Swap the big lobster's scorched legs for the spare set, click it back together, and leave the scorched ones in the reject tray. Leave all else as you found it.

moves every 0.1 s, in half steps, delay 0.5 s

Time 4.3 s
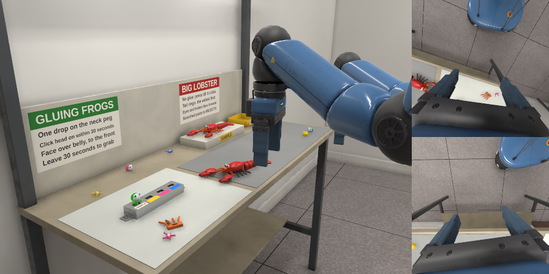C516 R605578509500600500458500409094e626534433 L532560423500600500458500409094e567526355

hold
B501498500
B504493501
B508485502
B512478503
B515471503
B518465504
B522459505
B525454505
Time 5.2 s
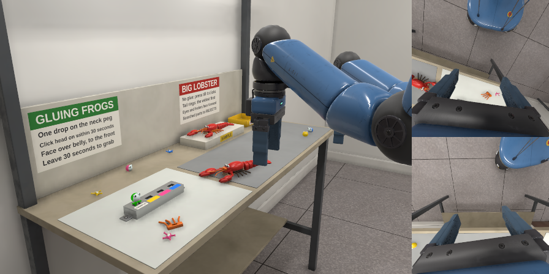C516 R604577510500600500459500409094e626534435 L532560424500600500459500409094e567526356

B527450505
B528447506
B530443507
B531441507
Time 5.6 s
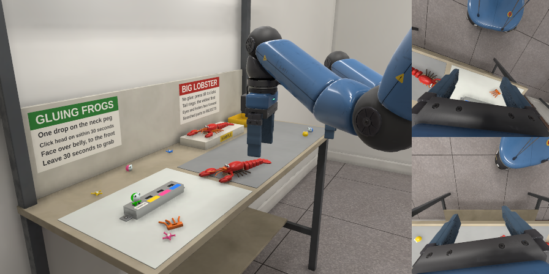C516 R602577526500600500460500408094e624534448 L530560439500600500460500408094e566526369

B532440507
B533439507
B533439507
B532441507
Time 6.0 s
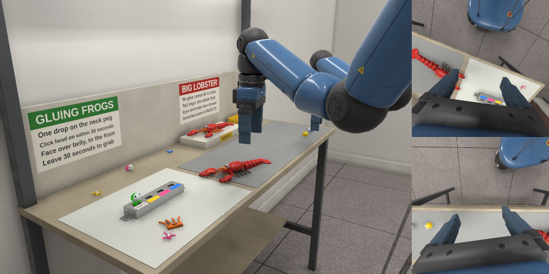C516 R597577551500600500461500408094e621534473 L527560463500600500461500408094e564526393

B530443507
B529446507
B527449506
B525453505
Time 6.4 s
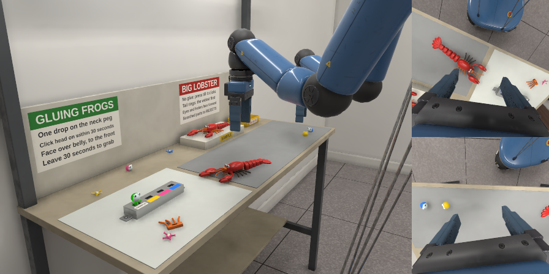C516 R591578582500600500463500407094e616534503 L523560492500600500463500407094e561526422

R500498497 B522458505
B519464504
B515471503
B512477503
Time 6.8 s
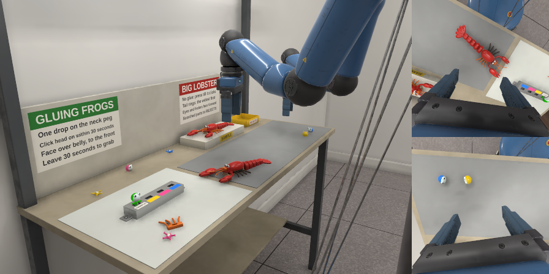C516 R584578610500600500465500406094e611534532 L518561518500600500465500406094e558526450

B509484502
B505491501
hold
hold
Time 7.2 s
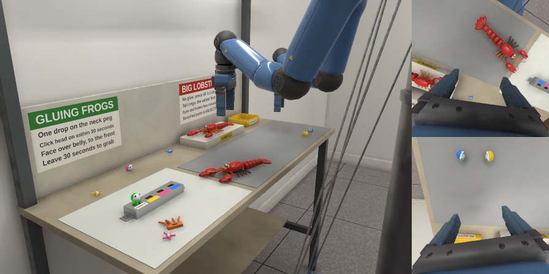C516 R579578629500600500467500406094e607534553 L515561537500600500467500406094e555525470

R496496490501498502500 L501500492501506502461
R490496482500496503478 L499502490501512502500
R479498473501492504500 L499506487501520504500
R470500463501488507500 L498510483502528506500
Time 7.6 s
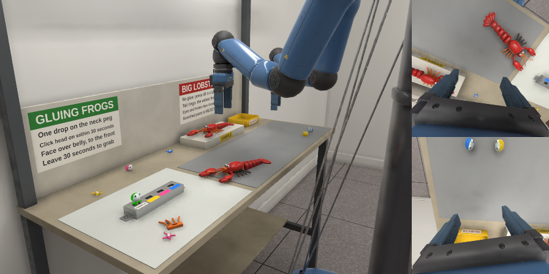C516 R577578636500600500467500406094e605534562 L513561544500600500467500406094e554525478

R464498449502486509500 L497510479504532507500
R460494439502484511500 L497508476504532507500
R459494435502484511500 L499508474505532506500
R459494435502484511500 L499510474505534506500
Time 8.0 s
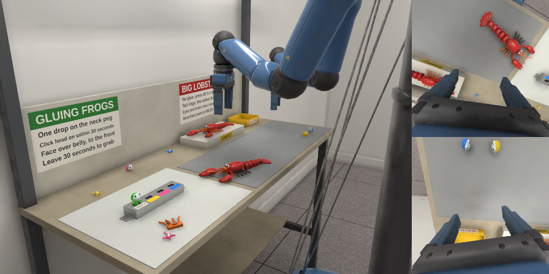C516 R576577632498600500469500405094e606535560 L513561541499600501461500408088e554526477

R461496438502484511500 L499510477505534506500
R464496438501484513500 L498510480505534506500
R466496437501484513500 L500510479504532505500
R467496433499484511500 L499510477505532503500
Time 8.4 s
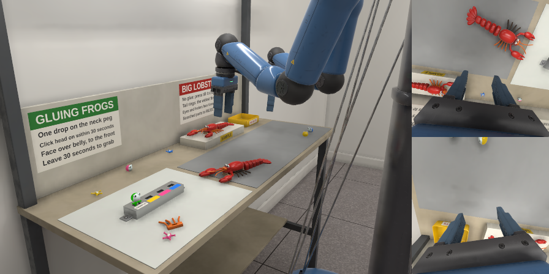C516 R568577621491600501480500402072e608536552 L513563537494600504440500420055e557529472

R469496431499484511500 L499510477507534505500
R470494433499482511500 L501510477507534505500
R472494432499482511500 L501510477507532502500
R473496430498484513500 L500508479507532502500
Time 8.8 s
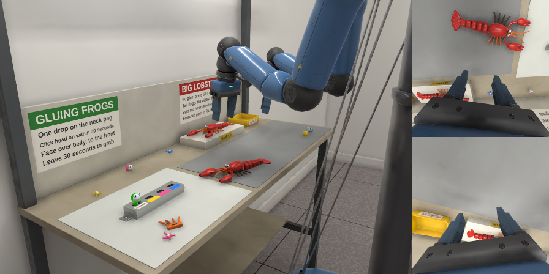C516 R559576607483598502493500400072e613536543 L513565532492599510421500438055e561532465

R478496429498484513500 L500510479507534502500
R479494428496484511500 L500510479507534502500
R479494425498484510500 L501510477507534502500
R479496425498484510500 L503510476508534501500
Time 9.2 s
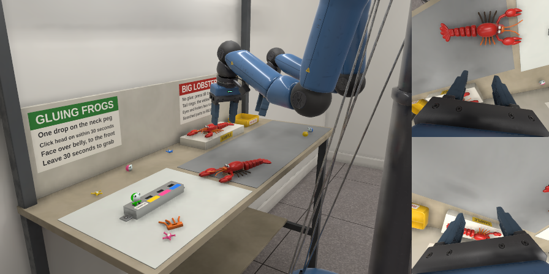C516 R552575592475597499506500400072e619536536 L513568527493598517408500461055e564534458

R481496426496484511500 L501508477508532501500
R482496428496484511500 L501508477508532501500
R482496428496484511500 L501510477507534499500
R482498428496484511500 L503510479507534499500
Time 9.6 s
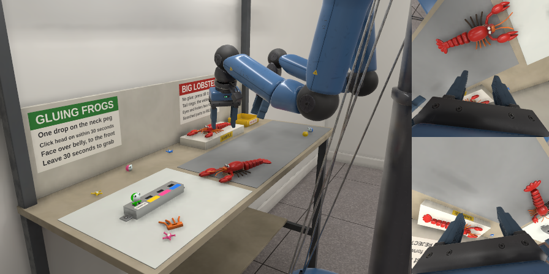C516 R547574576467594494518500402072e627535531 L512570522497597524401500486055e567535453

R482504428495484510500 L503510479507532499500
R482508428495486510500 L504512478506532498500
R481510426494486511500 L510514481506534498500
R479514428494484511500 L512514484506534498500
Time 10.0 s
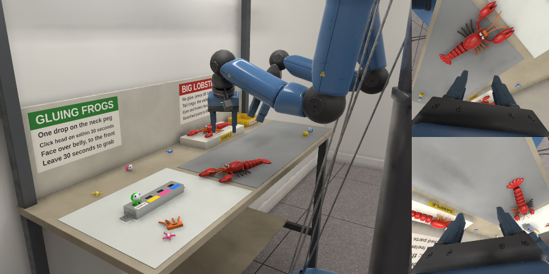C516 R543573559461591488530500405072e635533531 L513572517504595530401500511055e569536449

R480514429495484510500 L515516484507534496500
R482514428495484510500 L517518485507534496500
R482514428494484508500 L518518487506532495500
R480514429494484508500 L518516487505532496500
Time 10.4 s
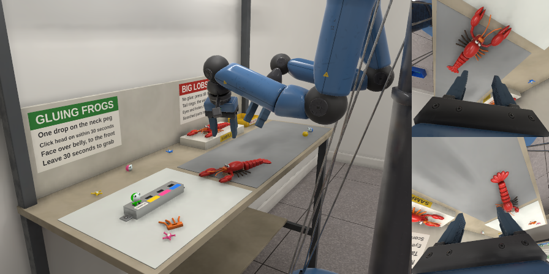C516 R539574543456588481540500409072e641531536 L514575512513593533407500536055e569536447

R481512436494486508500 L517516485505532496500
R486510445494488508500 L515516487505530496500
R491508463497492505500 L512512489503524495500
R496504477497494503500 L508506493502516496500
